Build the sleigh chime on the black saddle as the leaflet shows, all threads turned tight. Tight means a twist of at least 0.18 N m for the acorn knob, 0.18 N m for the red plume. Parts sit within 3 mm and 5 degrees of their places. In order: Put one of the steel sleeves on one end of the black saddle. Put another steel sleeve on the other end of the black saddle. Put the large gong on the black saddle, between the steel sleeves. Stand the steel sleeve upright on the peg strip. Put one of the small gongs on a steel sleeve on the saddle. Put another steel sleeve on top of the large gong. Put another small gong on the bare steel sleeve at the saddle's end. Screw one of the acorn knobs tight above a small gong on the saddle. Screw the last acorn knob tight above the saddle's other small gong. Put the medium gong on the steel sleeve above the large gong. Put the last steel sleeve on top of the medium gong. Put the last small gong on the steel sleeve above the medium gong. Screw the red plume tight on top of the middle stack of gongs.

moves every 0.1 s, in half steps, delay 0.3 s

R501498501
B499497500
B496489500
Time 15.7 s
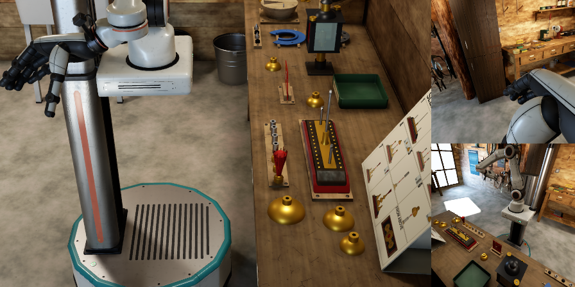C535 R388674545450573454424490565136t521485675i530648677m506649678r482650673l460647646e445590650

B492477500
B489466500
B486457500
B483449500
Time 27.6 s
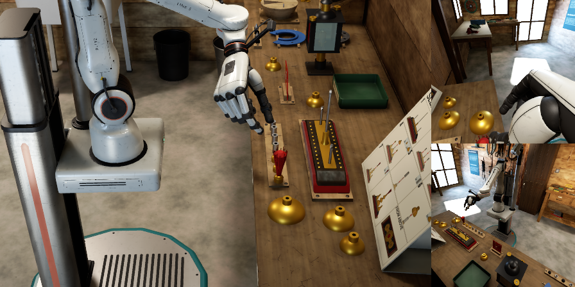C535 R525715581550582472454497411023t521536677i522597678m509562605r486557594l470556585e414624606

R483506587504470502500
R485504566506476503500
R488504543506484503500
R493502522
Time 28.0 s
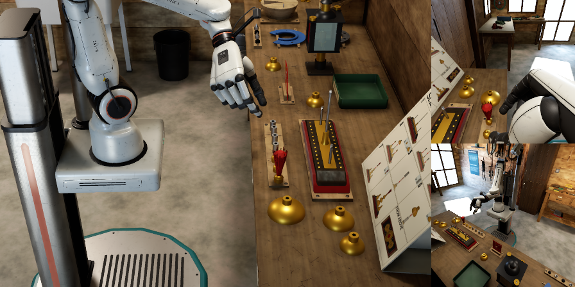C535 R524716603554583485476498403023t521536677i522597678m509562605r486557594l470556585e410625602

hold
hold
hold
R500500497500498500500
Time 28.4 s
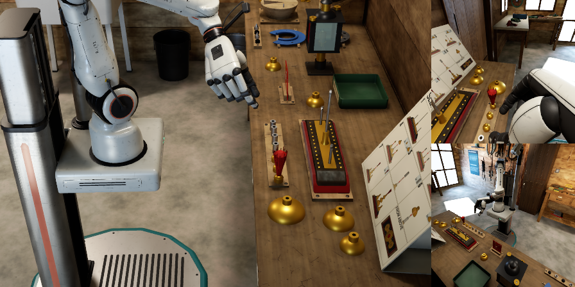C535 R521717615554584493488499401023t521536677i522597678m509562605r486557594l470556585e409626599

R500502500500500500500
R504512513500504500500
R509526530500510500500
R514542547500522500500
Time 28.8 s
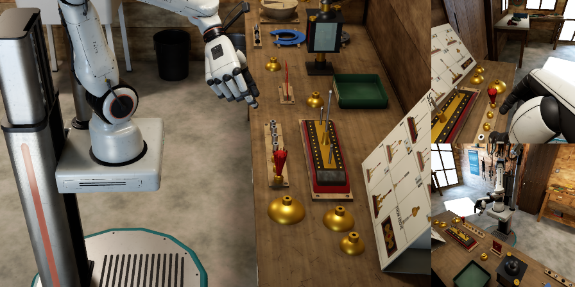C535 R521717615554584494488500401023t521536677i522597678m509562605r486557594l470556585e408626599

R518550560500530500500
R519556567500532500500
R520560572501534499500
R520562572503536500500
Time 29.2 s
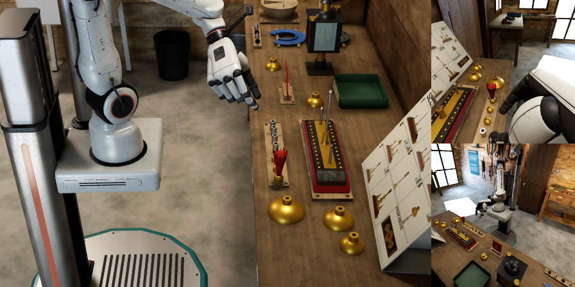C535 R523723620553584489479500402023t521536677i522597678m509562605r486557594l470556585e419624606

R520560572503536500500
R520556563503536500500
R519552556503534500500
R518542537503530500500
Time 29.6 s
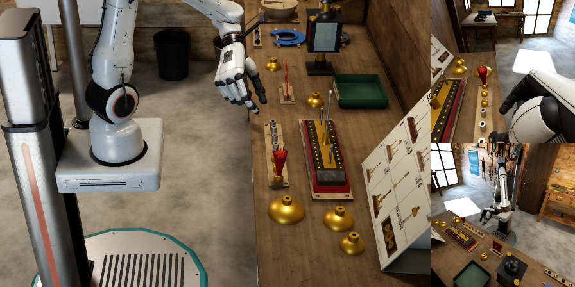C535 R527735635549583474454499411023t521536677i522597678m509562605r486557594l470556585e442628626

R516534523503526500500
R511518509503514500500
hold
hold
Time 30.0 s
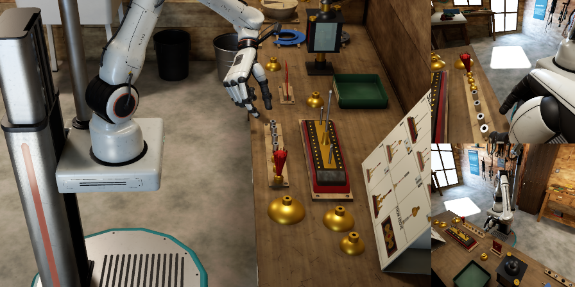C535 R530746647541583462433499426023t521536677i522597678m509562605r486557594l470556585e459639641

R497498497
R500500497t500504500i499497500
R507506490t500506500i499494500
R516516482t500506500i500494500
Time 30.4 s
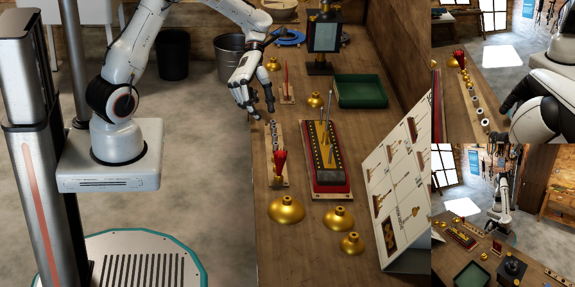C535 R532749648538583460428499431023t521536677i522597678m509562605r486557594l470556585e463642643

R521522478t500506500i501493500
R521524478t500505500i501493500
R515518481t500505500i500493500
R510512485t500505500i500493500
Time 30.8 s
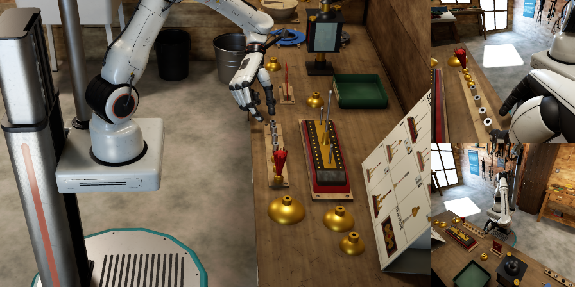C535 R534751646538583460428500430015t521541677i521592678m509562605r486557594l470556585e464643643

R505506490t500505500i501493500
R502502496t500501499i501497499
Rt500506498i501493498m500500499r500500499l501500499
Rt501512496i502489496m500500495r500500496l501500496
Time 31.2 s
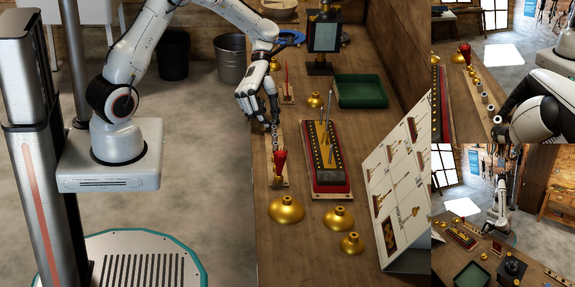C535 R538755642538584460428500430004t522547677i522584679m509562605r486557594l470556585e468645643

Rt501517495i502485495
Rm500500495r500500496l501501496
Ri502485495m500500496r500500496l501501496
Rm500500496r500501496
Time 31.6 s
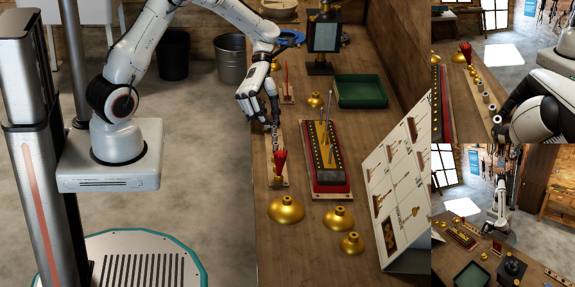C535 R538756642538584460428500430002t522548677i523581679m509562603r486557592l470556583e468645643

R497498497m500500496r500501496l500501497
Rt502516495m500500496r500501496l500501497
R497498497m500500496r500501496l500501497
Rm500500496r500501496l500501497
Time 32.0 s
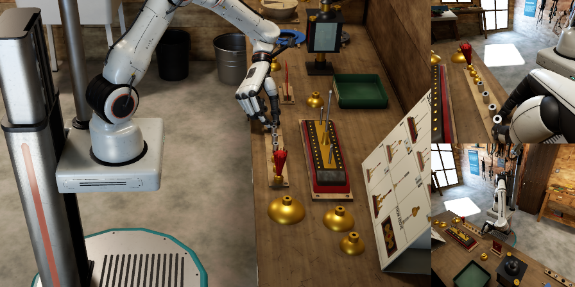C535 R538756642538584460428500430002t521549676i523581678m509562598r486557587l470557578e468645643

Rm500500496r499501497
hold
R499488499m500501497r499502499l500501499
R499470499
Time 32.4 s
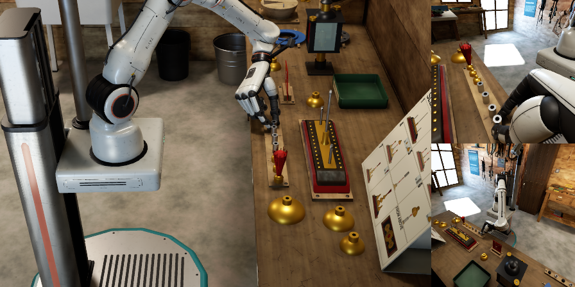C535 R538756642538584460428500430002t521549676i523581678m509563593r486558582l469558574e468645643

R503454494500494500500m500501499r500502499
R510444490500480500500i501492497
R522442485500468500500t499497502i499502502m500498517r500497514l501496512
R530444483499464499500t499498502
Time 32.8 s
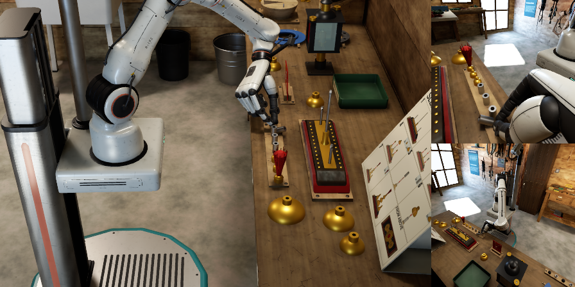C535 R538754642538583460428500430000t522557674i524573676m509563589r485560580l469559573e467644642

R538448479499464499500t499500502i500500502l501498509
R543450476499464499500t500503501i500498500
R543454476499466499500t500504500
R525472485499480499500i501495499
